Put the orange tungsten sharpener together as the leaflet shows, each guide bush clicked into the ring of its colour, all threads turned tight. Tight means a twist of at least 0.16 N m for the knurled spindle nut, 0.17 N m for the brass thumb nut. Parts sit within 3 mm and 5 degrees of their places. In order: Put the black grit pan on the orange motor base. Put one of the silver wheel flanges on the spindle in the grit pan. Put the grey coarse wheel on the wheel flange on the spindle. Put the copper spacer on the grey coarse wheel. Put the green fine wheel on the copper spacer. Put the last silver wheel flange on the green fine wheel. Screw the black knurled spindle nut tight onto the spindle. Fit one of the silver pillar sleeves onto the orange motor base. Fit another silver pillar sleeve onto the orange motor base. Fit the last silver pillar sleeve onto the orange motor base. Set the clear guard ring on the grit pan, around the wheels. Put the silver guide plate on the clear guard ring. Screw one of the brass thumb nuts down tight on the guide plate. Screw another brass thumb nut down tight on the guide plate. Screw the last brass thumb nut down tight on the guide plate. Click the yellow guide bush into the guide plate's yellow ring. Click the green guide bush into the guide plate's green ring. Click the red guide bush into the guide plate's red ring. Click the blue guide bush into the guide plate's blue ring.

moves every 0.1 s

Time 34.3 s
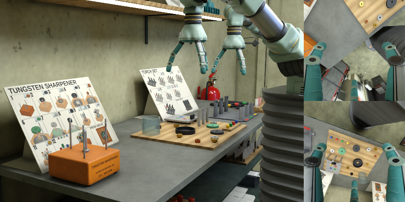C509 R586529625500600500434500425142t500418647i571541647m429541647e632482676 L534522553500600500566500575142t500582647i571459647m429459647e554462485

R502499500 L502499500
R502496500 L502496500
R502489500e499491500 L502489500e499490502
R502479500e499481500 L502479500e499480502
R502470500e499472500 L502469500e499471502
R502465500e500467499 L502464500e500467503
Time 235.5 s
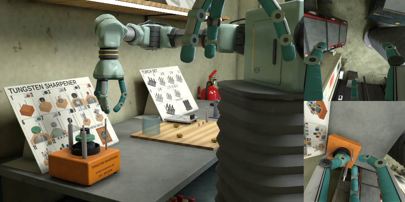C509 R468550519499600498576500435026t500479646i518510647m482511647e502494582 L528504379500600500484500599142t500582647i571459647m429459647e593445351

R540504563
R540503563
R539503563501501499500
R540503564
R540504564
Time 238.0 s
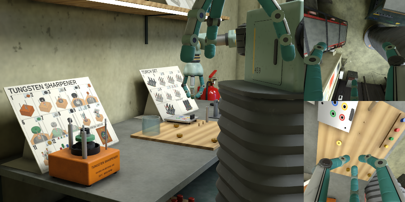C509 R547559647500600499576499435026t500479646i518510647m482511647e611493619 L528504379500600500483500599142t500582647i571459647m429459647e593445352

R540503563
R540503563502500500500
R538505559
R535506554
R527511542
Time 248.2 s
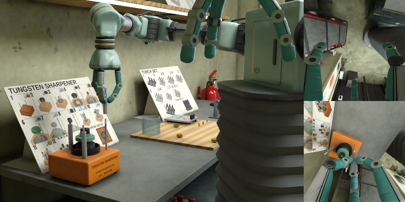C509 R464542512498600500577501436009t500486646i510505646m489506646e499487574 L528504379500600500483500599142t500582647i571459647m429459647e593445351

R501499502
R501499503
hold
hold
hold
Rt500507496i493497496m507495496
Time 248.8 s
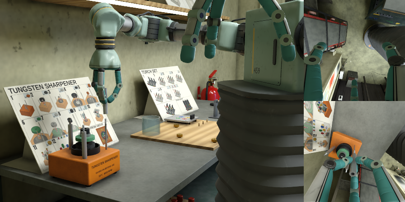C509 R464542513498600500577501436009t500486646i510505646m489506646e499487575 L528504379500600500484500599142t500582647i571459647m429459647e593445351

hold
hold
hold
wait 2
R501505500
R502510500
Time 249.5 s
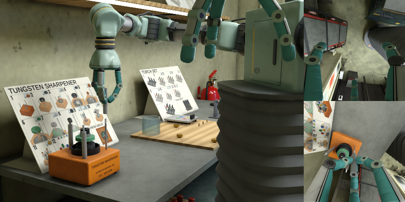C509 R464542513498600500577501436009t500487646i510506646m489506646e499487575 L528504379500600500484500599142t500582647i571459647m429459647e593445351

R502513500
R502511501
R501508501
R501506501
R501504501
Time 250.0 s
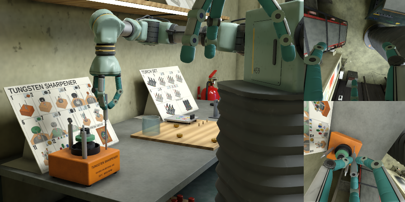C509 R465547513498600500577501436009t500487646i510506646m489506646e499490575 L528504379500600500483500599142t500582647i571459647m429459647e593445351

hold
hold
hold
R501509501
R501519501
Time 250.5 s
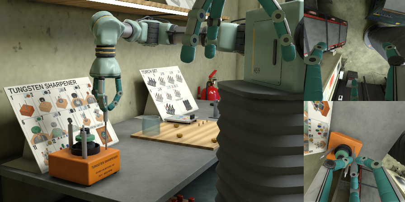C509 R464549513498600500577501436009t500487646i510506646m489506646e499491575 L528504379500600500484500599142t500582647i571459647m429459647e593445351

R502529501
R501533501
R502536501
R501536501
R501533501
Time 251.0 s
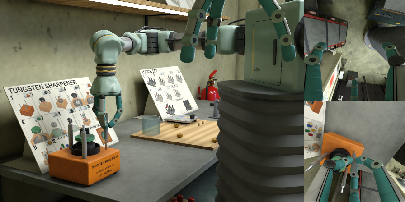C509 R465563513499600500577501436009t500487646i510506646m489506646e499499575 L528504379500600500483500599142t500582647i571459647m429459647e593445351

R501529500
R501522500
R501515501
R501507501
hold
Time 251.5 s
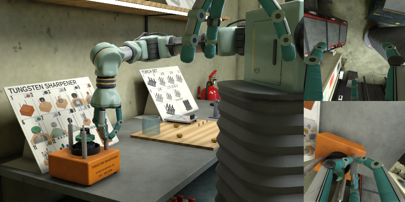C509 R464570513498600500577501436009t500487646i510506646m489506646e499504575 L528504379500600500484500599142t500582647i571459647m429459647e593445351

hold
Rt500505498i495496497m506497497
Rt500502499i498499499m502499499
Rt500499500i501501500m499500500
Rt500498500i502501500m498501500
Rt500497500i503502500m497501500
Rt500496500i503502500m497502500
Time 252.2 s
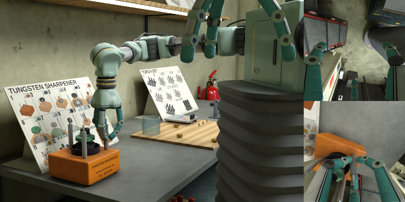C509 R465571513498600500577501436014t500484646i512507646m487507646e499505575 L528504379500600500483500599142t500582647i571459647m429459647e593445351

Rt500497500i503502500m497502500
Ri503502500m497502500
R501497501i503501500
R501487501
R501474501
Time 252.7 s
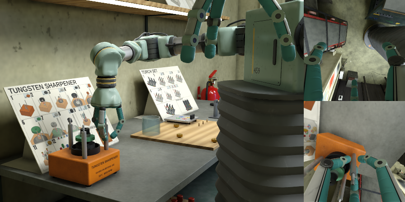C509 R465569513498600500577501436021t500482646i516509646m483510646e499504575 L528504379500600500484500599142t500582647i571459647m429459647e593445351

R501456501t500499501i501501501
R502446502t500494500i505503500m496502500
R504447509t500486500i512507500m489507500
R507457519500501500500t500479500i518510500m482511500
R511475535500503500500t500475500i522513500m477513500
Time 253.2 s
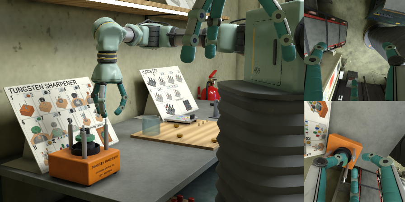C509 R466551516498600500577502436053t500464647i529517646m471517647e500493577 L528504379500600500484500599142t500582647i571459647m429459647e593445351

R515489549500505500500t500476500i522513500m478513500
R519500560500506499500
R521505566500507499500
R522507568500507499500
R522507568500507500500
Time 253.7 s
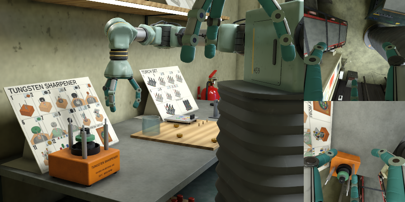C509 R473551540499600500571501429094t500445646i548528646m453528647e513493596 L528504379500600500484500599142t500582647i571459647m429459647e593445351

R521507567500507500500m499500500
R521507566500507500500
R521507566500507499500
R522507567500507499500
R522507567500507499500
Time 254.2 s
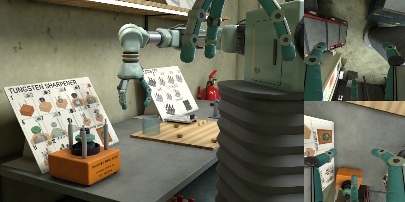C509 R481554567499600500564500423095t500444646i548528646m452528647e533496612 L528504379500600500484500599142t500582647i571459647m429459647e593445351

R522507567501507499500
R521507567501507500500
R521506567501507500500
R521506567500507500500
R521506566500507500500
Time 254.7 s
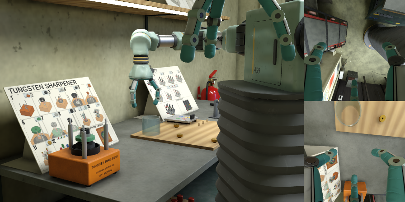C509 R489558595500600500556500417095t500444646i548528646m452528647e553497621 L528504379500600500484500599142t500582647i571459647m429459647e593445351

R522507566500507500500
R521507565500507500500
R520509559501506500500
R517512551501506500500
R512517536
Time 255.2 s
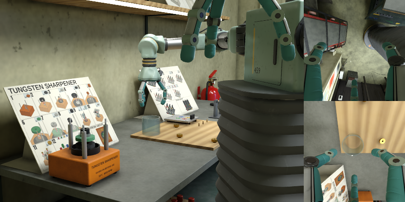C509 R496561618500600500549500413095t500444646i548528646m452527647e567498624 L528504379500600500484500599142t500582647i571459647m429459647e593445351

R508520522
R504515509
R502508503
R502501500500500500500
R502499499
hold
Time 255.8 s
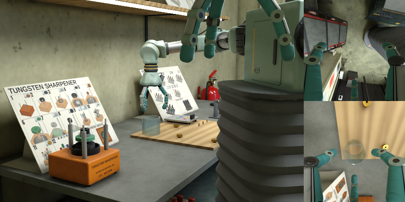C509 R498567623500600500547500412095t500444646i548528646m452527647e568498624 L528504379500600500484500599142t500582647i571459647m429459647e593445351

hold
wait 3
R500498498
hold
hold
R501498498
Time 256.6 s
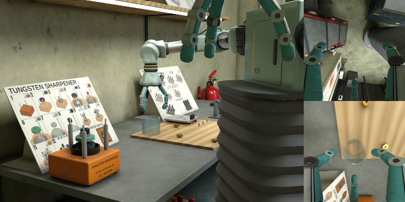C509 R498567623500600500547500412095t500444646i548528646m452527647e568498624 L528504379500600500484500599142t500582647i571459647m429459647e593445351

hold
hold
hold
R502507500
R502516500
R502527500
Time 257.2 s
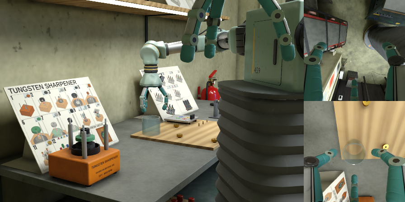C509 R498569623500600500547500412095t500444646i548528646m452527647e568498624 L528504379500600500484500599142t500582647i571459647m429459647e593445351

R502533500
R502535500
R502532499
R501525499
R501517499
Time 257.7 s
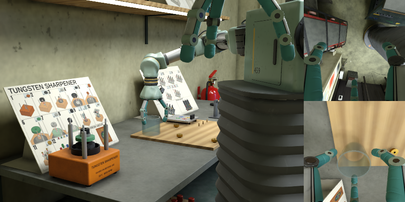C509 R498581623500600500547500412095t500444646i548528646m452527647e565499624 L528504379500600500483500599142t500582647i571459647m429459647e593445351

hold
hold
hold
hold
Rt500509500i492495500m507496500
Rt500512500i489494500m510494500
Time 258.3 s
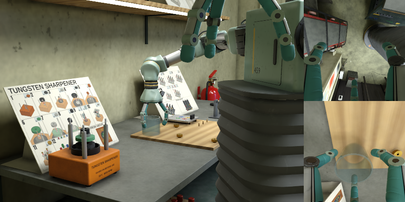C509 R498585623500600500547500412092t500446646i547527646m453527647e564499623 L528504379500600500484500599142t500582647i571459647m429459647e593445351

Rt500511500i490494500m510494500
Rt500502500i496498500m504498500
Rt500507499i491494499m510494499
Rt500514497i482490496m518489496
Rt500517496i479488494m522487494
hold
R501496499t500516497
R501490499i480488495
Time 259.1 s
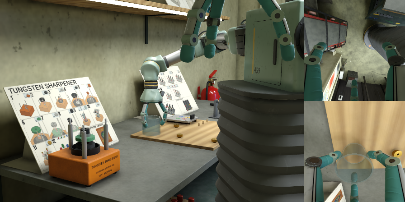C509 R498585623500600500547500412073t500455646i538522646m461522647e564499623 L528504379500600500483500599142t500582647i571459647m429459647e593445351

R501485499
R501482499
R501484499
hold
hold
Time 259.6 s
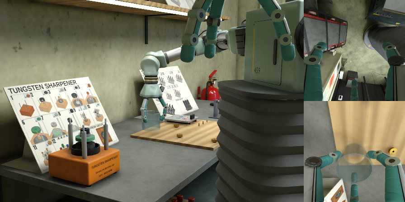C509 R498580623500600500547500412073t500455646i538522646m461522647e565499624 L528504379500600500484500599142t500582647i571459647m429459647e593445351

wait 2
R499491493
R495485485
R488479468
R482478454
R477477443
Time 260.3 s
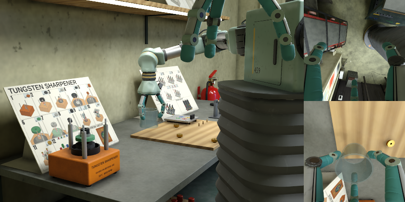C509 R496576617500600500547500412073t500455646i538522646m461522646e563498623 L528504379500600500483500599142t500582647i571459647m429459647e593445351

R475477438
R474477436
R475477436
R475477436500501500500
R475477436e451497481
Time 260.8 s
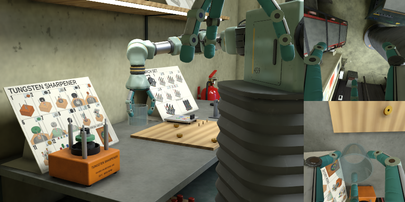C509 R484566590500600500547500412073t500455646i538522646m461522646e548499619 L528504379500600500484500599142t500582647i571459647m429459647e593445351

R474477436
R474477436
R474477436
R475477436
R475477437
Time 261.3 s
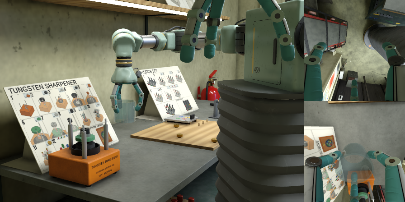C509 R473557564500600500546500411073t500455646i538522646m461522646e528497609 L528504379500600500484500599142t500582647i571459647m429459647e593445351

R475477437
R475477437
R475477436
R475477436
R475478437e461485447
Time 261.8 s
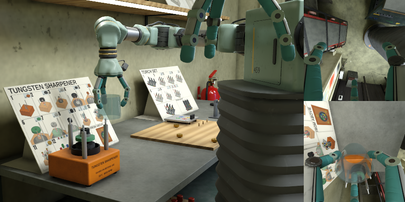C509 R462549538500600500546500411073t500455646i538522646m461522646e509494591 L528504379500600500483500599142t500582647i571459647m429459647e593445351

R476479440
R477482443
R480488449
R482497454499501501500
R485510463
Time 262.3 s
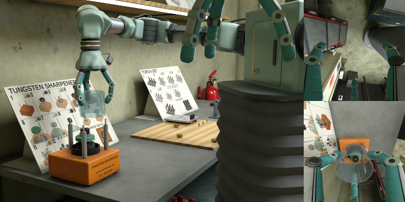C509 R453543515500600500546500411073t500455646i538522646m461522646e497489571 L528504379500600500483500599142t500582647i571459647m429459647e593445351

R488521471
R493536481
R497545490500500500500
R500546497
R501538500
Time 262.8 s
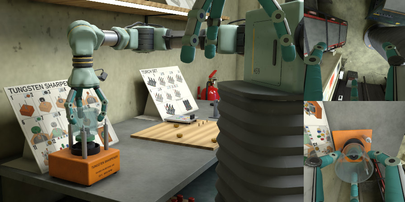C509 R449557507500600500545500411073t500455646i538522646m461522646e493498562 L528504379500600500484500599142t500582647i571459647m429459647e594445351

R501524501
hold
Ri481487494m520487494
hold
hold
hold
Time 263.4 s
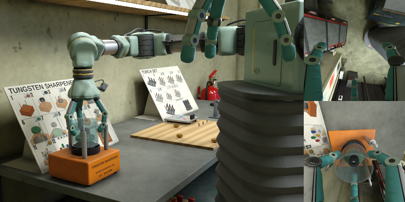C509 R449563507500600500545500411073t500455646i538521646m461522646e493502562 L528504379500600500484500599142t500582647i571459647m429459647e594445351

hold
hold
hold
R502499503
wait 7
R501500501
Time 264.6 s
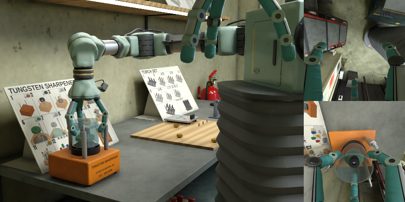C509 R449563507500600500545500411073t500455646i538521646m461522646e493502563 L528504379500600500484500599142t500582647i571459647m429459647e594445351

R500501501
R500503501
R500505500
R501506500
R501506500
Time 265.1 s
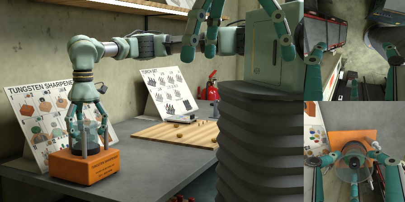C509 R449565507500600500545500411073t500455646i538521646m461522646e493503563 L528504379500600500484500599142t500582647i571459647m429459647e594445351

R501504501
hold
hold
hold
R502501501
R502503501
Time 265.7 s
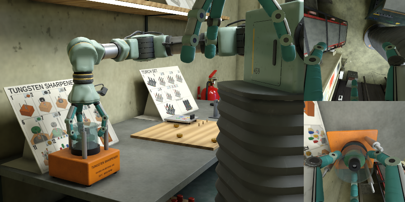C509 R449567507500600500545500411073t500455646i538521646m461522646e493504563 L528504379500600500484500599142t500582647i571459647m429459647e594445351

R502504501
R501504501
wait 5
Rt500508499i490494498m510493498
Rt500501500i500500501m500500501
Rt500499500i501501500m499501500
Rt500498500i502501500m498501500
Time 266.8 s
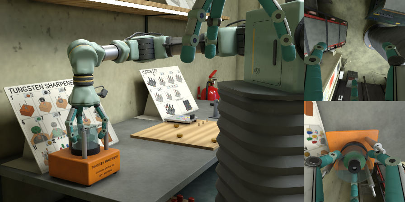C509 R449568507500600500545500411077t500453646i540522647m460523647e493505562 L528504379500600500484500599142t500582647i571459647m429459647e593445351

Rt500497500i503502500m497502500
Rt500494500i506503500m495503500
Ri505503500
Rt500497500i503502500
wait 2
R501492501
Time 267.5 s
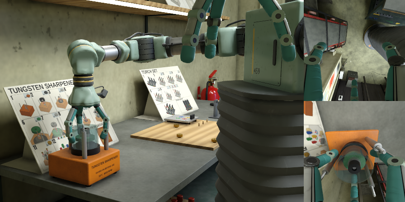C509 R449568507500600500545500411089t500447646i545526647m455526647e494505562 L528504379500600500484500599142t500582647i571459647m429459647e593445351

R501480501
R502465502
R503452504
R508452511500499500500t500509500i492496500m507496500
R514461522500498500500t500512500i489494500m511494500
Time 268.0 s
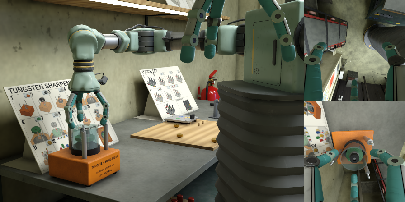C509 R450556508500600500546500411086t500449646i544525647m455525647e494497564 L528504379500600500483500599142t500582647i571459647m429459647e594445351

R522477536500497500500t500512500i489494500
R529491549500495500500t500512500i490494500m511494500
R534501559500494500500t500512500i489494500m511494500
R537505563500494499500t500512500i489494500m511494500
R538506564500494499500t500502499i497499499m503499499
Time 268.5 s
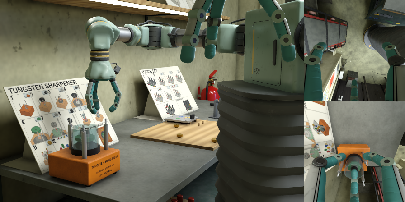C509 R460551527499600500551500414047t500469647i527516647m472516647e503494583 L528504379500600500484500599142t500582647i571459647m429459647e593445351

R538506563500494499500t500507498i491495497m509495497
R538506563500494500500t500501500i499499500m502499500
R538506562500494500500t500507499i491495498m509495498
R538506562500494500500t500511497i487492495m513492495
R538506562500494499500t500500501i500500501m501500500
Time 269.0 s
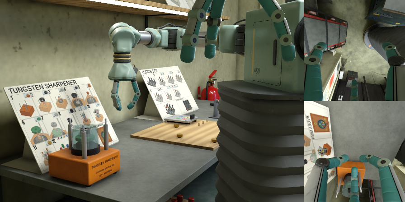C509 R475554552499600500558500419027t500477645i518510644m482510644e523496605 L528504379500600500483500599142t500582647i571459647m429459647e593445351

R538506563500494499500t500504499i495497499m505497499
R538506563500494499500t500494503i508505504m492504504
R538506562501494500500
R538506562501494500500
R539505562501494500500t500499500
